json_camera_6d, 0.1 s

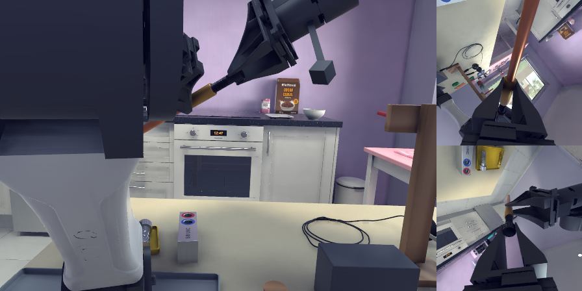R 32 -112 474, -83 39 39, -53 -37 -76, 23. L -58 -71 515, 64 29 71, -17 -85 50, 21. Camera 288, 3 -98 -19
{"right": {"position": [0.032, -0.112, 0.474], "rotation": [0.147, 0.844, -0.516, -0.532, -0.372, -0.761], "gripper": 0.023}, "left": {"position": [-0.058, -0.071, 0.515], "rotation": [-0.747, 0.440, 0.498, -0.167, -0.849, 0.501], "gripper": 0.021}}

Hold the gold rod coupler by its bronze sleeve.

{"right": {"position": [0.030, -0.112, 0.475], "rotation": [-0.093, 0.604, -0.792, -0.540, -0.699, -0.469], "gripper": 0.013}, "left": {"position": [-0.060, -0.070, 0.516], "rotation": [-0.754, 0.437, 0.490, -0.168, -0.849, 0.500], "gripper": 0.011}}
